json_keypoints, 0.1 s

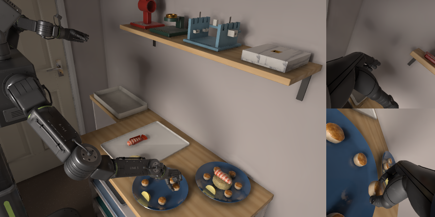R 509 -532 61, 15 -39 -91, 98 19 9, 19, tips 13 17 105, 13 59 105, 6 37 56, -9 35 50, -18 34 45. L 468 180 605, 76 -54 -36, -54 -84 11, 81, tips 13 10 103, 18 -89 104, 3 -89 105, -11 -90 102, -24 -88 86. Base. Camera -47 -1069 903, 57 66 -49, 76 -64 3
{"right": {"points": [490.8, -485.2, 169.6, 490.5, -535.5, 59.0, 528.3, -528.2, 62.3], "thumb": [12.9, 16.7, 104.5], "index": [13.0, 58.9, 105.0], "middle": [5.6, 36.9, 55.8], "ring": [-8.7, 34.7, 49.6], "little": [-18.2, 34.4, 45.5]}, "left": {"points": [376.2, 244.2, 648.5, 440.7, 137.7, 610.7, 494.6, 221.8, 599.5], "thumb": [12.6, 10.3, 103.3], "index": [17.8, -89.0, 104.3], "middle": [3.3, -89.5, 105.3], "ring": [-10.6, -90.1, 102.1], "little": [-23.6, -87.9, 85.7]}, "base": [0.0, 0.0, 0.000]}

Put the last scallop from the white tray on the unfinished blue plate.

{"right": {"points": [490.8, -483.1, 155.3, 497.4, -532.9, 45.7, 520.7, -528.6, 47.7], "thumb": [12.7, 23.5, 103.5], "index": [13.7, 53.1, 103.8], "middle": [5.6, 36.9, 55.7], "ring": [-8.9, 34.9, 49.3], "little": [-17.9, 34.4, 45.5]}, "left": {"points": [376.0, 244.2, 648.6, 440.5, 137.7, 610.8, 494.5, 221.9, 599.6]}}
